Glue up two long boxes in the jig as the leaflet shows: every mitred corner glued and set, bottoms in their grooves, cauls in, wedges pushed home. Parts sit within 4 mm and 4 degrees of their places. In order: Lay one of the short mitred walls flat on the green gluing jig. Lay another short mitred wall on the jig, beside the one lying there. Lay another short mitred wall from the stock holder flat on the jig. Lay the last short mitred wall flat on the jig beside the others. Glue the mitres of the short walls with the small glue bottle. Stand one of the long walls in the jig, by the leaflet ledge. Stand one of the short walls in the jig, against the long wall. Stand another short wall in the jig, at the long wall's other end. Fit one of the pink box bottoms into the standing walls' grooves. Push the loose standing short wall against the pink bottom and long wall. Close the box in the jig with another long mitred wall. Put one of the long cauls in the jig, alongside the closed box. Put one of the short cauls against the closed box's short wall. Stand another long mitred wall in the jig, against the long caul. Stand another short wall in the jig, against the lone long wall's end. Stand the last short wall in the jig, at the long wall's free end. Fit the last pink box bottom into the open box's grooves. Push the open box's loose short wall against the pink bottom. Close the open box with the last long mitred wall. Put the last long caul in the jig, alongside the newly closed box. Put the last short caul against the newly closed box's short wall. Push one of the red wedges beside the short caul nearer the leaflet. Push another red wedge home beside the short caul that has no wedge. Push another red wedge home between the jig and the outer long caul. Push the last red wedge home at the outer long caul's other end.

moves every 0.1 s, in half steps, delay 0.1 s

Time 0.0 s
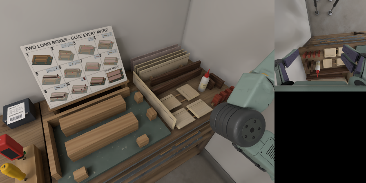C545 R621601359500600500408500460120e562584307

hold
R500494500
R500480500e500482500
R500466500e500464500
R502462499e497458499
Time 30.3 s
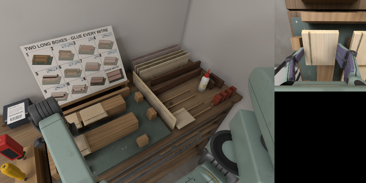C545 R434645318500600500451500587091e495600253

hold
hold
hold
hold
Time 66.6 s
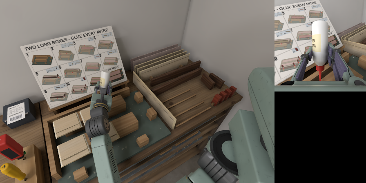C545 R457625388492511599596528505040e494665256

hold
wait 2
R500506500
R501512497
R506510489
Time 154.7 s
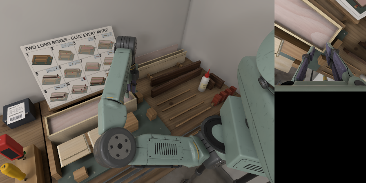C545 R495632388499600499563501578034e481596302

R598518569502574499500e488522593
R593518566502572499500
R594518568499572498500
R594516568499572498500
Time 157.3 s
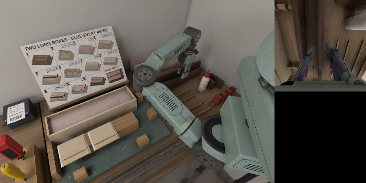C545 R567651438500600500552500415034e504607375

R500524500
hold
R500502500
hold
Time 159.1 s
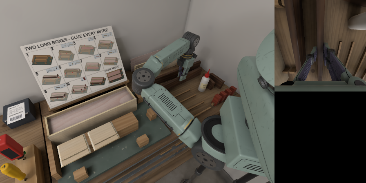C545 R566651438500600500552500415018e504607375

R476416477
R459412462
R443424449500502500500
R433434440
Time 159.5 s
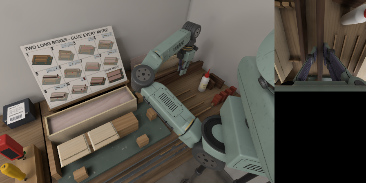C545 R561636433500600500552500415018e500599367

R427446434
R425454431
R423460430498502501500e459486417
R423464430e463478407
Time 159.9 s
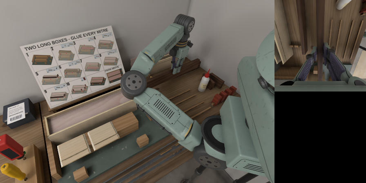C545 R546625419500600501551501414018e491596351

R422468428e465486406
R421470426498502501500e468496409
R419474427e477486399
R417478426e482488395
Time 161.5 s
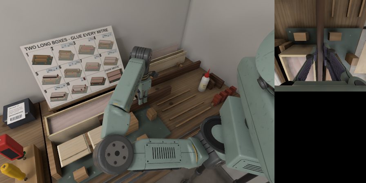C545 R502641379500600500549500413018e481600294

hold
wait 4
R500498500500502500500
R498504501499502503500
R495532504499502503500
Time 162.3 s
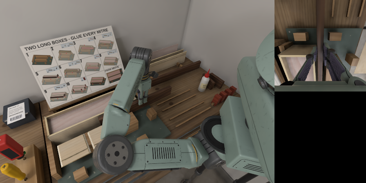C545 R502641379500600500548500412018e481600294

R495558504
R496552501
R498526501
R500506500
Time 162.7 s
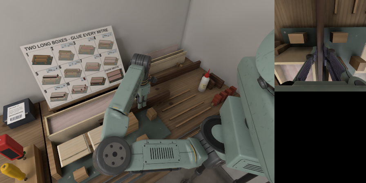C545 R501650380498600499548500412018e480604294

hold
hold
R500506500501500497512
hold
hold
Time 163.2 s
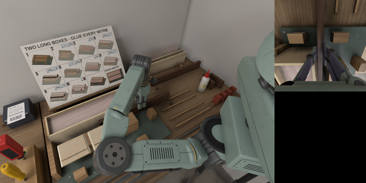C545 R501650380499600499548500412021e480605294

hold
hold
hold
hold
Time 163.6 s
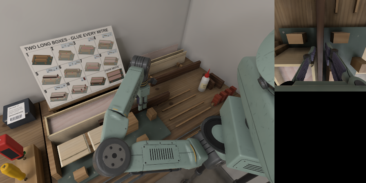C545 R501651380500600500548500412030e480605294

hold
R539500521
R577498543
R598498556
R599498555500498500500
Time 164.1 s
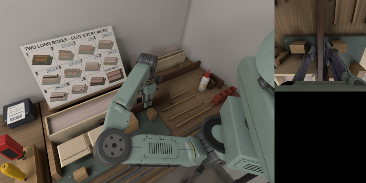C545 R516650389499600500548500412030e479601305

R597500554
R596500552e509488598
R596498552502498499500e508508607
R594498553
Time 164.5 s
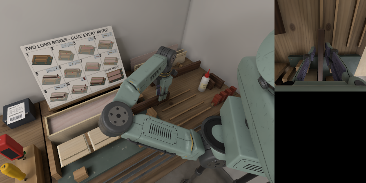C545 R536650399499600500549500413030e481598326

R582498554501498497500
R563500550e524502581
R511500523e503518529
R460500490e482524471
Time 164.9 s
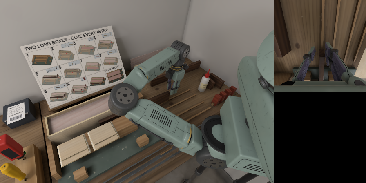C545 R544650407500600500550500413030e485598341

R428498466
R424500459
R424502459
R424500459
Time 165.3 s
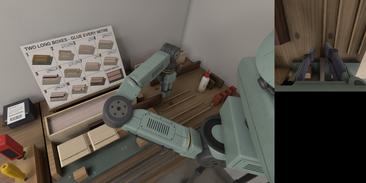C545 R529650399500600500550500413030e480602326

R423500457
R425500459
R425500459
R426500460
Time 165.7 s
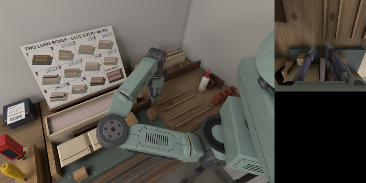C545 R513650390501600500550500413030e477607310

R425500459e508490428
R429500462e512482433
R450500472e508492456
R475500486e503502480
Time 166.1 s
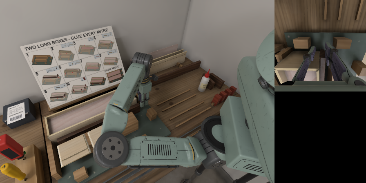C545 R501650383501600500550500413030e479606298

R491502495
R497500499
hold
hold
hold
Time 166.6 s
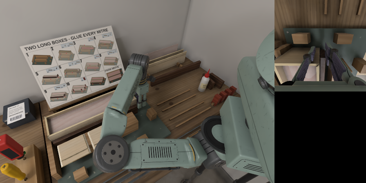C545 R500650383500600500550500413030e479606297

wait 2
R506478504
R516460509500498500504
R548456524500486500500
R579466537500472500500
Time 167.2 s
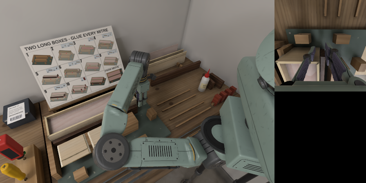C545 R503645384500600500551500414033e480602300

R596472548500464500500
R602472550500462500500e515454582
R599472549500464500500e513476592
R601472548500464500500e513490603
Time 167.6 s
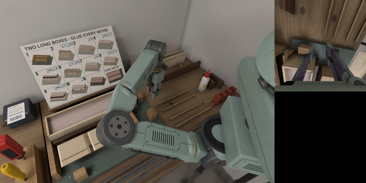C545 R522639394499600500570500429034e483592317

R601472548499462498500e520486600
R599472549501462497500e527488599
R598472547502462499500e532494603
R600472546502464499500e539498605
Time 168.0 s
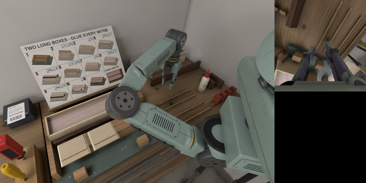C545 R543633404500600500587500450034e488590338

R598472547500464500500e547498602
R601472548500464500500e557490596
R599472549502464499500e562492592
R598472547502464499500e569488582
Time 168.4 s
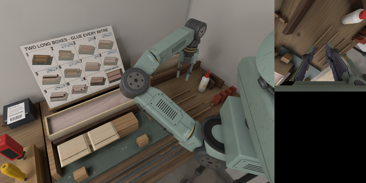C545 R564627413499600499597500474034e500588359

R598474547502462499500e574498584
R602474550502462499500e583490574
R601476548502462499500e588484564
R599482549502462499500e590496565
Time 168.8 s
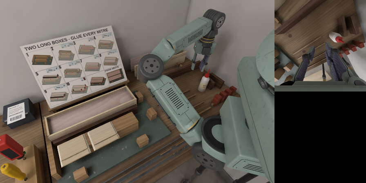C545 R584621424500600499600500501034e517586374

R596504546502464499500e585510561
R591534546500468500500
R572564536502474499500
R551586525502480499500
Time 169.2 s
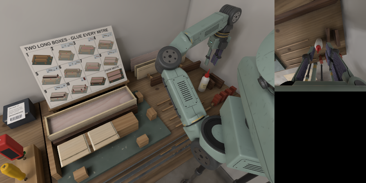C545 R604624433499600499597501525034e533588385

R528602517502488499500
R514602509501494497500
R504570505
R500532500
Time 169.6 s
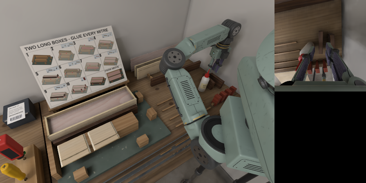C545 R610644436500600499594500533034e534596389

hold
hold
R498500501
hold
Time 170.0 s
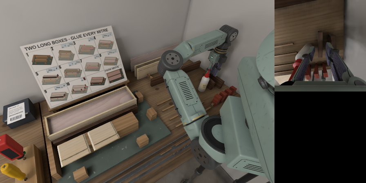C545 R609645436500600500594500533034e533596389

hold
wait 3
R500528500
R501554502
R501548502
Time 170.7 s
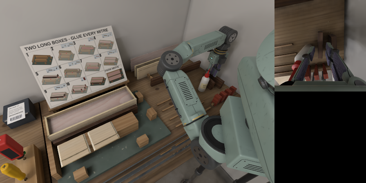C545 R610651436500600500594500533034e532598390

R501518502
hold
hold
R500502500500500500466
hold
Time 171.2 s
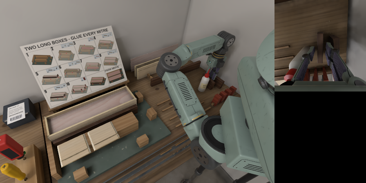C545 R610653436500600500594500533033e532599390

hold
hold
hold
hold
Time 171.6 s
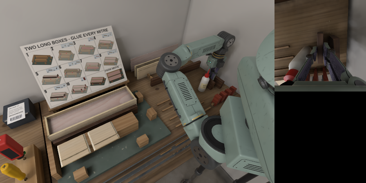C545 R610653436500600500594500533018e532599390

hold
hold
hold
hold
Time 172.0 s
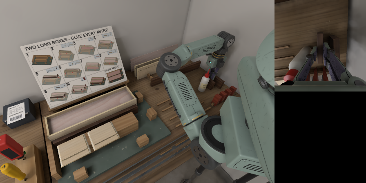C545 R610653436500600500594500533017e532599390

R500454500
R497406499
R497380499
R495384498501500502500
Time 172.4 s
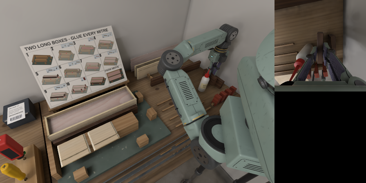C545 R609638436501600500594499533017e534593388

R493384498
R490388496
R480386493499500503500
R466398490499498503500e512464480
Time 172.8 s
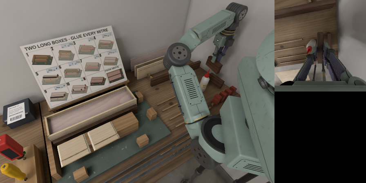C545 R607614435500600500595500533017e539583384

R441438481497496503500
R414480472498496505500
R396510466496496506500
R391522464496494506500
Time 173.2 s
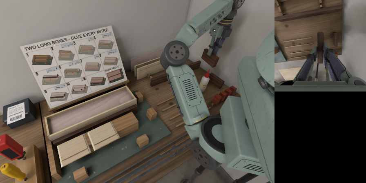C545 R591607430497600499594503535017e529580377

R391530464496494506500
R391530464496494506500
R392530466496496506500
R392530466496494506500e426526450
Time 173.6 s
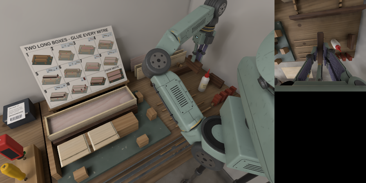C545 R566613421493600497592508539017e511582366

R391530464496494506500
R393530463496494506500
R393530465496496506500
R393530465496496506500
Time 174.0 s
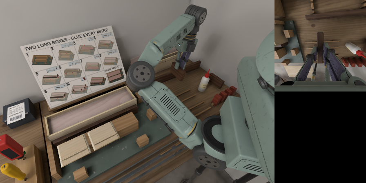C545 R547619415490599495590512542017e497588354

R393528465496496506500
R393530465497494508500
R393530465498494507500e465506422
R395532464498494505500e471502421
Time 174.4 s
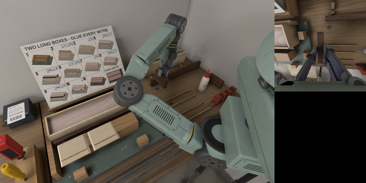C545 R525625408486599492588516545017e488592340

R395532462498496505500
R398536465498496505500
R404540469498496507500e484510438
R416540473498496505500e494496442
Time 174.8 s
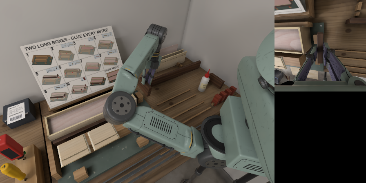C545 R502634400482598490586520548017e482595325

R445530481498498505500e499492460
R473514491499498503500e500498483
R493502498
hold
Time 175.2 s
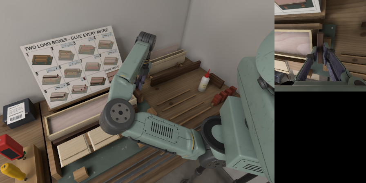C545 R496637398481598489585522548017e482594320

hold
hold
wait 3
R497522499
R496542500
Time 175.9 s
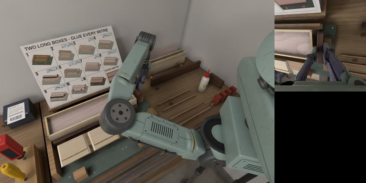C545 R496637398481598489585522548017e482595320

R495552498
R495546498
R497536497
R497522499
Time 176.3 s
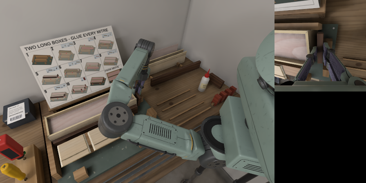C545 R495647397481598489585522548017e480599319

hold
hold
hold
R500500500500500500510
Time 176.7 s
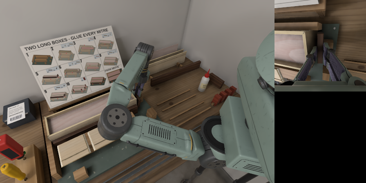C545 R495649397481598489585522548017e480599318

R500500500500500500505
hold
hold
hold
